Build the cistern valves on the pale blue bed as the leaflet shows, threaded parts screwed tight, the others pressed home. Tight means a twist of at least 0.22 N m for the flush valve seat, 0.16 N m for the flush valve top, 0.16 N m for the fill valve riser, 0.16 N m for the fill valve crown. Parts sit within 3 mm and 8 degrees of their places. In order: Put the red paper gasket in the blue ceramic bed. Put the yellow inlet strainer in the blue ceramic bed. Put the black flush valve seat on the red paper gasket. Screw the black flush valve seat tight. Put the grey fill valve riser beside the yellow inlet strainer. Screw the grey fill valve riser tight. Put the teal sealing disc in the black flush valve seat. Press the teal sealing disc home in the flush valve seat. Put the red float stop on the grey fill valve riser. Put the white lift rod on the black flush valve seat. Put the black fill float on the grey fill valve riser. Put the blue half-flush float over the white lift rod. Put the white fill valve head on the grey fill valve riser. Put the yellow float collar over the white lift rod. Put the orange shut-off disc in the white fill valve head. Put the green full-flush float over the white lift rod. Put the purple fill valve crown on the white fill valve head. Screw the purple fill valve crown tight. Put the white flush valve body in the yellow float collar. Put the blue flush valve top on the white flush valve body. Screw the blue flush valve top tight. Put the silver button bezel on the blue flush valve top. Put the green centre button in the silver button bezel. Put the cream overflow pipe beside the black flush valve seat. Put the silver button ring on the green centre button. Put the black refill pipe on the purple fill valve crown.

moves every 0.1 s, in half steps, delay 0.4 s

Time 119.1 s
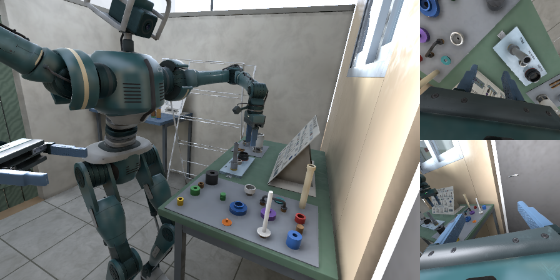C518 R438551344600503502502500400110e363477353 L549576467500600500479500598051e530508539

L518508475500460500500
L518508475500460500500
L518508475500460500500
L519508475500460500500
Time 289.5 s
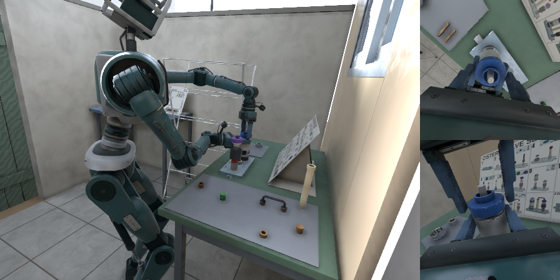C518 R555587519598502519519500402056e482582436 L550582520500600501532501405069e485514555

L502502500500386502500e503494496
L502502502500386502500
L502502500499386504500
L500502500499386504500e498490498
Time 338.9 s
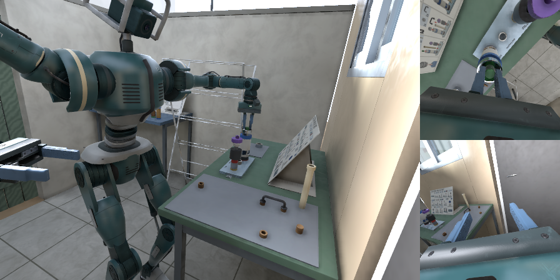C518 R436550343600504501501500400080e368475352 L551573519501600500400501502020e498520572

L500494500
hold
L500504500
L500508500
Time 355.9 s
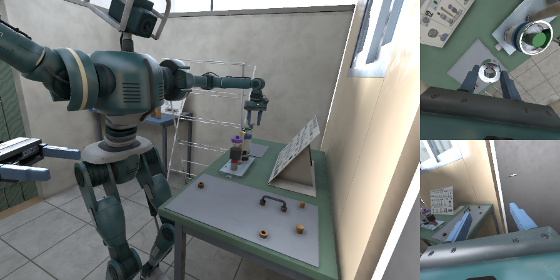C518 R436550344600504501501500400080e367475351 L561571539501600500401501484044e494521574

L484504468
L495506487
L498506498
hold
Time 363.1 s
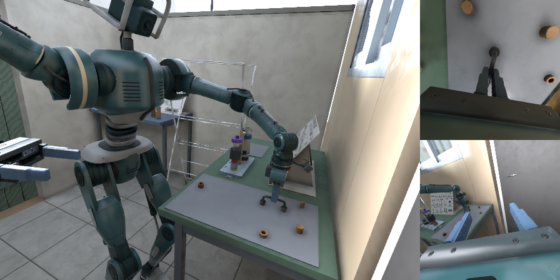C518 R436550344600504501501500400080e367475351 L566610418500600500458500409008e534533482

L499478504500502500500
L498456512500506500500e513470523
L489440532500518500500e521458547
L480440555500530500500
L478444565500538500500
L476450566500540500500
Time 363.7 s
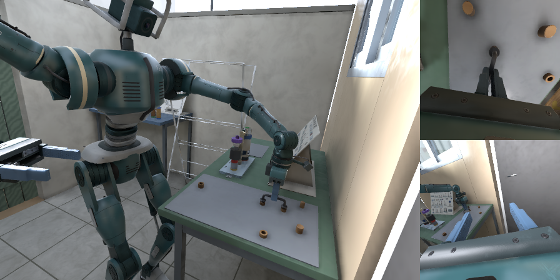C518 R436550344600504501501500400080e367475351 L566607418500600500457500410007e535532483

L476454566500540500500
L475454568500540500500
L477454569502540500500
L478454567502540500500e491474570
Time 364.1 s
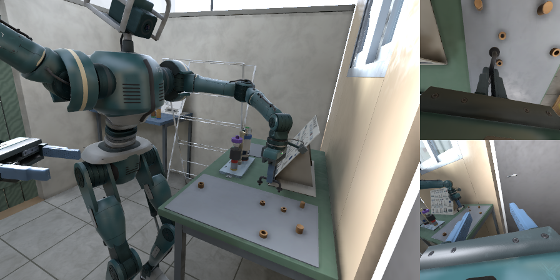C518 R436550344600504501501500400080e367475352 L563596429500600499439500421007e539524496

Re495500495 L478454567502540500500e487474571
L478454567500540500500e483480570
L475456568500540500500e479486571
L476454566500540500500e475484568
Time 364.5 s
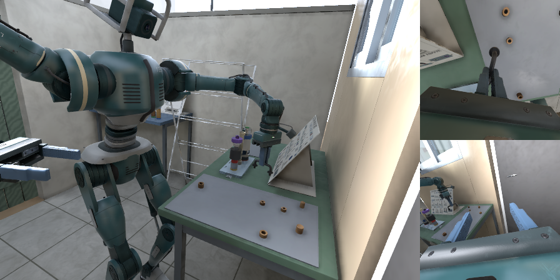C518 R436550344600504501501500400080e367475352 L557586443500600500419500441007e538519513

L476454566500540498500
L478456567502540498500
L478456567502538500500
L476460566500538500500
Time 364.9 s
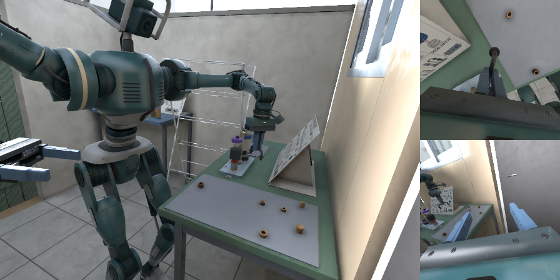C518 R436550344600504501501500400080e367475351 L552576457500600499406500467007e535514528

L476468566500540500500
L478474567502540500500
L478482565502538500500
L478490565500538500500
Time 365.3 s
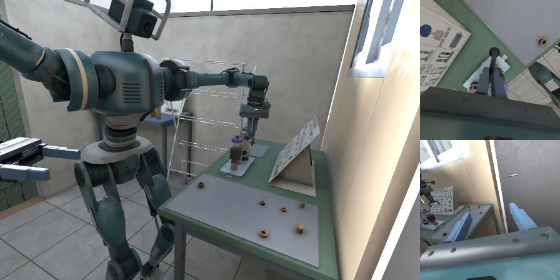C518 R436550344600504501501500400080e367475352 L547567471500600500400500495007e529512542

L479496563500536500500
L480502555500532500500
L487506532502520498500
L496506511502508500500
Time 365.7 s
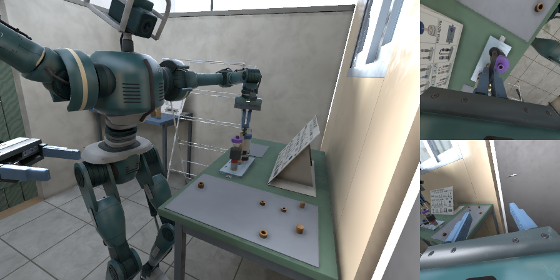C518 R436550344600504501501500400080e367475352 L542562484500600500403500523007e520514554

L500504502
L500502500500500500500
hold
hold
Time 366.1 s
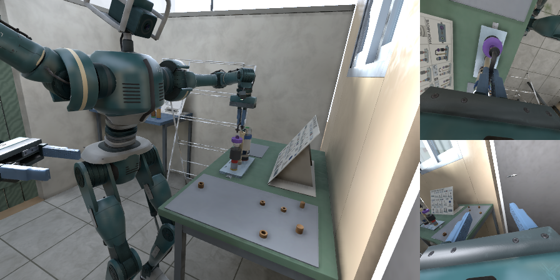C518 R436550344600504501501500400080e367475352 L539563494500600500409500541007e511517563

L503506496500500498500
L505512497
L505514497500500498500
L502514498
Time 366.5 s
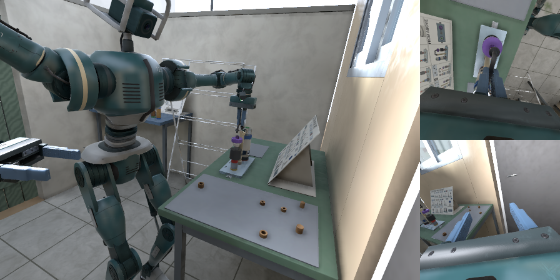C518 R436550344600504501501500400080e367475352 L539563494500600500409500541007e511517563

L500514500
L500516502
L500516500
L500514500
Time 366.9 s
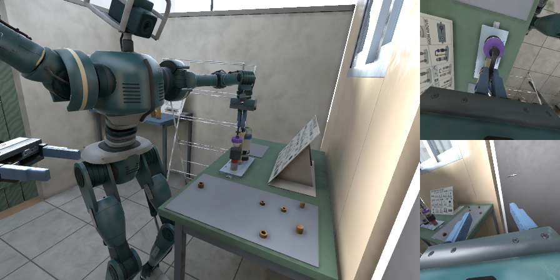C518 R436550344600504501501500400080e367475352 L540565493501600500409501541007e512517563

L500508500
hold
hold
L500502500500500500513
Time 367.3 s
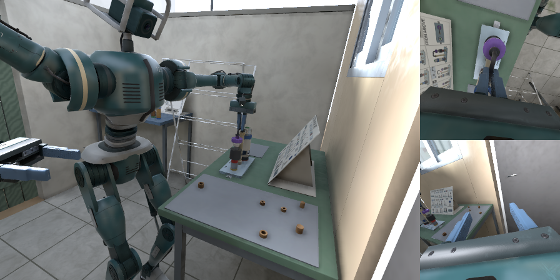C518 R436550344600504501501500400080e367475352 L540569493501600500409501541007e511517563

L500500500
hold
hold
hold
hold
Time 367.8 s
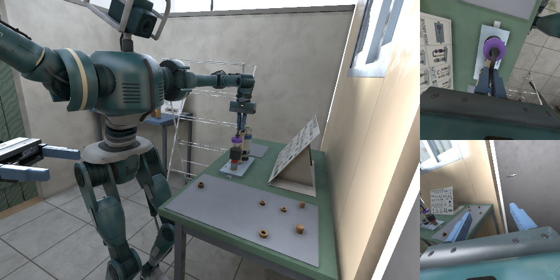C518 R436550344600504501501500400080e367475352 L540569493502600501409501541012e511517563

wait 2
L497478495
L492456488500500500540
L483444464
L474442441
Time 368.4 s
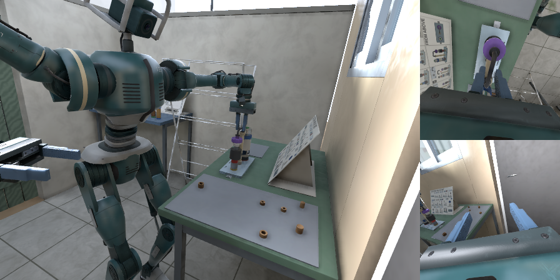C518 R436550344600504501501500400080e367475352 L540569493502600501409501541020e511517563

L468440430e550466445
L466440429e547456440
L471450443e538466447
L478464457e527476459
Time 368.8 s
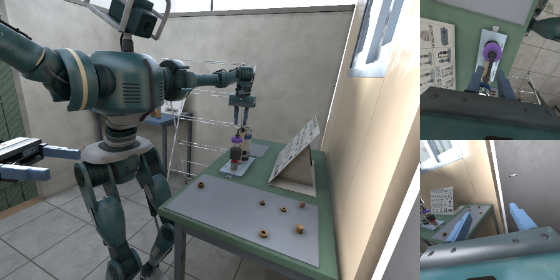C518 R436550344600504501501500400080e367475352 L537560488502600500409502541035e514516561

L488482477
hold
L500500500
hold
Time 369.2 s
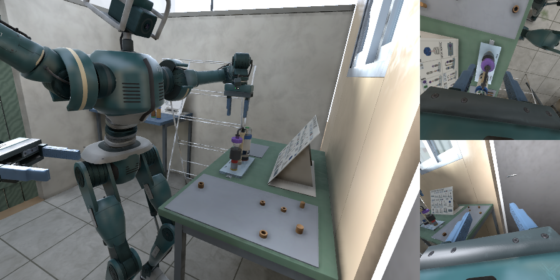C518 R436550343600504501501500400080e367475351 L531548475502600501409502541060e524509549

hold
hold
hold
hold
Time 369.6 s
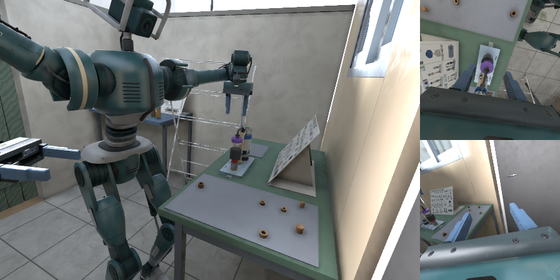C518 R436550344600504501501500400080e367475351 L530547473502600500409502541060e525507546

hold
hold
hold
hold
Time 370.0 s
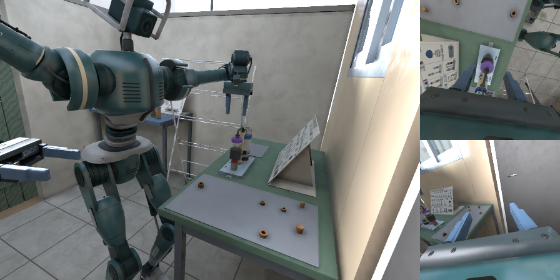C518 R436550344600504501501500400080e367475351 L530547473502600500409502541060e525507546

hold
hold
hold
hold
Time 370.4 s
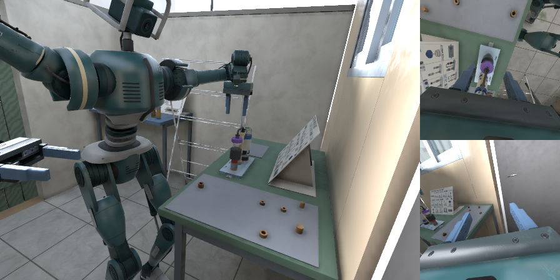C518 R436550344600504501501500400080e367475351 L530547473502600500409502541060e525507546

done
